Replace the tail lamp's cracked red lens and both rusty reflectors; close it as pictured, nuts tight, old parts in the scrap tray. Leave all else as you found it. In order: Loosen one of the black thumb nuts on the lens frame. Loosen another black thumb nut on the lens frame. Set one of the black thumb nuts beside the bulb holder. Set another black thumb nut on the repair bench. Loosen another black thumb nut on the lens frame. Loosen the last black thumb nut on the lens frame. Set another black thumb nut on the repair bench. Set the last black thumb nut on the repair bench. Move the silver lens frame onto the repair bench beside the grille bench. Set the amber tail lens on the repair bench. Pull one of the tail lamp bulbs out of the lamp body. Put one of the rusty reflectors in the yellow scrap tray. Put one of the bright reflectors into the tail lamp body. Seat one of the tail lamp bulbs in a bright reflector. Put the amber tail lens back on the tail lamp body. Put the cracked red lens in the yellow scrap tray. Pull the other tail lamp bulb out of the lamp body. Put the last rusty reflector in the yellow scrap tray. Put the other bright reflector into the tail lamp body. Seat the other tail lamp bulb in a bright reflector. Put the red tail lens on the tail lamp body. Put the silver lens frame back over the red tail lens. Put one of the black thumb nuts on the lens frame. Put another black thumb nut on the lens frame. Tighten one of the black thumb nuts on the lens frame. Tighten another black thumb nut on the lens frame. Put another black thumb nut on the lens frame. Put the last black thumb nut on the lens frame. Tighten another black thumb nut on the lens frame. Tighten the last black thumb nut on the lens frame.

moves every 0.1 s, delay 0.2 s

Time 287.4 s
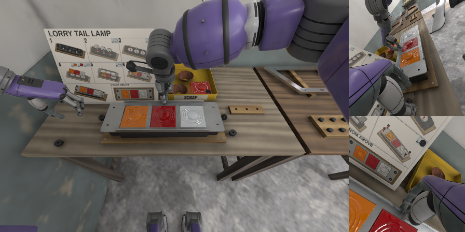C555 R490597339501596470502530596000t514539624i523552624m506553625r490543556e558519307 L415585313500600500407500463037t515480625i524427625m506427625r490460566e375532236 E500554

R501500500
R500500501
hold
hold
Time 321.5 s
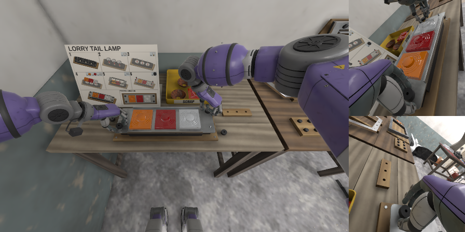C555 R540618343500600500593500463032t515523624i524570625m506571625r490540566e567540309 L441618322500600499434499425032t515477625i523430625m506429625r490460566e379536257 E500554

R500500500500461500500 L500500501500461500500
R501500500500453500500 L500500501500453500500
R501500500500448500500 L501499501500447501500
R500500500500444500500 L501500500500444501500
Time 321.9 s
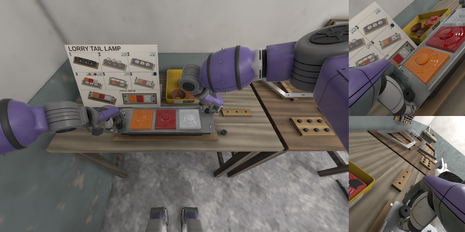C555 R540618343500600500599500514032t515523624i524570625m506571625r490540566e572536308 L441619322500600499480499402032t515477625i523430625m506429625r490460566e379540257 E500554

R500500500500443501500 L501501500500443501500e530519546
R500500500500441501500e546496474 L500501500500442501500
R500500499500443501500e552513466 L500500500499443501500
R501501499500442500500e548512464 L501501499498441501500
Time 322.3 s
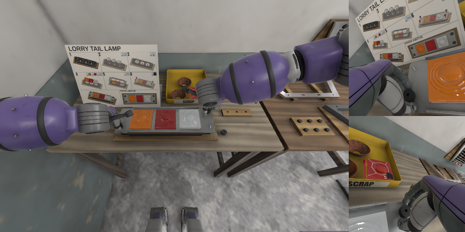C555 R540618343500600499556500583032t515523624i524570625m506571625r490540566e586529303 L441618322501600500558499419032t515477625i523430625m506429625r490460566e388548273 E500554

R501499501501442501500 L501500499498443501500e531510528
R501500501500445501500 L501500500498446501500e525496525
R501499502500461501500 L500500500499461501500e517492518
R501498504501484502500 L500499500499483501500
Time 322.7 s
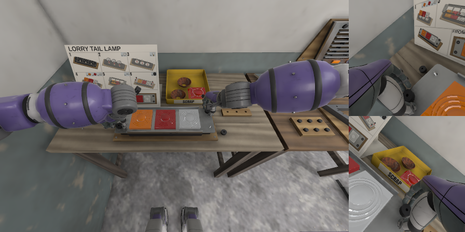C555 R539618343501600500473501596032t515523624i524570625m506571625r490540566e603530290 L440618322501600501600499490032t515477625i523430625m506429625r490460566e401555287 E500554

R501500501500497501500
hold
R500499501
hold
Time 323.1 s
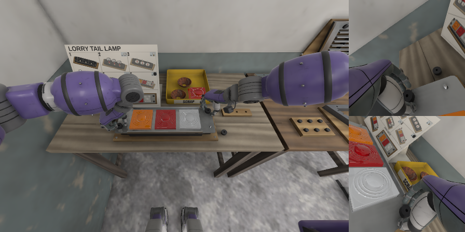C555 R540618343500600500440500580032t515523624i524570625m506571625r490540566e603524290 L441618322500600500597500526032t515477625i523430625m506429625r490460566e405553291 E500554

Rt500503500i500497500m500497500 Lt500496500i501502500m500503500
R500500500500502500500t500504500i500496500m500492500 L500500500500501500500t500494500i501508500m500505500
R500500500500503500500i500496500m500496500 L501500500500503500500i500508500e500494502
R500500500500505500500t500503500i500495500m500496500e505510496 L500500500500505500500t500499500i500504500m500505500e499491502
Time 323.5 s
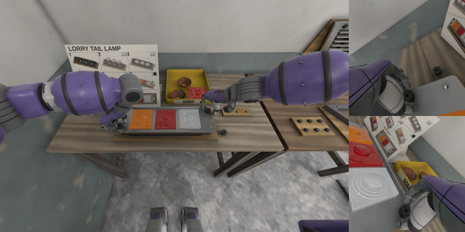C555 R540618343500600500441500581031t515524624i524569625m506570625r490540566e603524290 L441618322500600500597500525031t515476625i523430625m506430625r490460566e405553291 E500554

R500500500500508500500t500503500i500496500m500501500e508516494 L500500500500508500500t500501499i500503500m500505500e498491501
R500501500500513500500i500496500e509522492 L500500500500513500500t500492498i499502499m500502499r500500499
R500501500500522500500t500501500i500499500m500499500e507528493 L500500500500522500500t501483495i499506498m500504497r500500497
R500500500500537500500t501509498i499495499m500495499r500500499 L500500500500537499500t501480495i499507498m499506497
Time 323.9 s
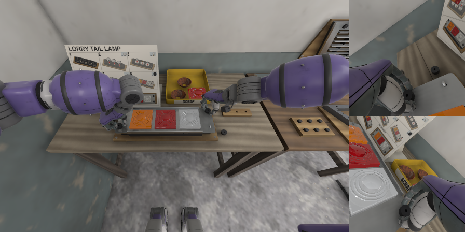C555 R540618343500600500448500585023t515527624i524565626m506566625r490540566e605528288 L441618322500600500598500518022t515474625i524437625m506436625r490460566e405550292 E500554

R501501500500550500500t502518495i498492497m500491497r500500497 L499500500500549500500t501483495i499506498r500500497
R500500500501556500500t502521493i498488496m500490496e473515524 L498500500500554500500t501482495i499508498m500507498r500500497e473484478
R500500500501558499500r500500497 L498500500500557500500t501480493i498509497m500507497
R501500501500559499500t502520493i498487496m500490496r500500497 L499500500500558499500t500479493m500507497r500500497
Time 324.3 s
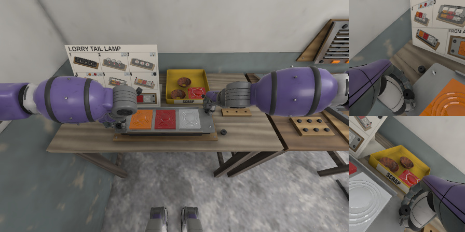C555 R540618343500600499497501600019t515530624i524564626m506564625r490540565e603539290 L441619323500600500594500467018t516471624i524437625m506437624r490460563e399547288 E500554

R501500501500559499500 L499500500500558499500r500499497
R501500500499559499500t502521493r500500497e458512521 L498500500501558500500
R500500500499557499500e458498521 L498500500501557500500r500499497
R500500499499550499500r500501497e463486518 L498500500501549499500
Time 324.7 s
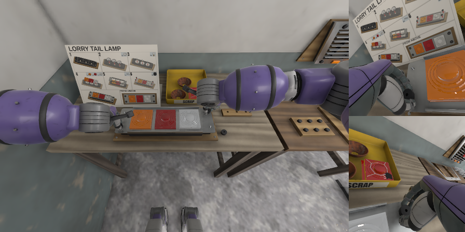C555 R540618343499600500575500567018t515529624i524563625m506563624r490540561e588546300 L441619322500600499537499407018t517471624i523437625m506437624r490459559e386541272 E500554

R501500499500543499500e470482514 L498500500500542499500
R501500500500538499500e476487510 L499500500500538499500t499480493i499510497r500499499
R501499500500531500500m499492497r500501499e482492506 L499500501500531499500
R501499500500526500500 L499499501500525499500
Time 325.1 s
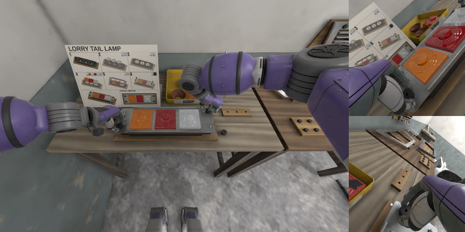C555 R540619343500600500600500496018t515529624i524563625m506563624r490541558e572542308 L441619322499600499463499407018t517470624i523437625m506436624r490458556e379536259 E500554

R501500500500523500500 L499499501500523500500
R501500499499522500500i498489497r500501499e493502502 L499500502500522500500
R501500499500523500500e493497503 L499500502500522500500e502502506
R501500499500527500500 L499499502500526500500e501514503
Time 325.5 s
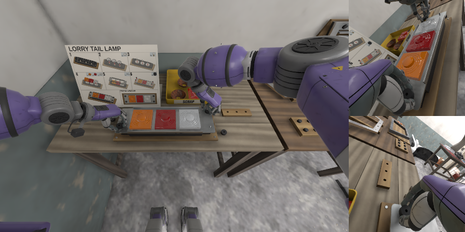C555 R540619343500600500589500455018t515529624i524562625m505563625r490542557e566542309 L441619322500600500429499430018t516470624i524437625m506436624r490457556e380531261 E500554

R500500499500530500500 L499499501500530499500e502518505
R500500499500531500500 L500499502500531499500e505518510
R501500499500537501500 L500499501500537499500t499481494i498511496
R501500499500547501500 L500500501500547500500
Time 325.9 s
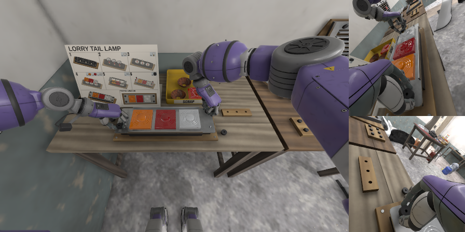C555 R540618343500600500565500424018t515529624i524562626m505563625r490543556e563542310 L441619322499600500407499462018t516470624i524436625m506436624r490457556e381534263 E500554

R500500499500555501500 L500500502500554500500
R500500499500559501500 L500499501500558500500e529505543
R500500499500558501500 L501499501500558500500
R500500500500559501500 L501500501500559500500e535501540
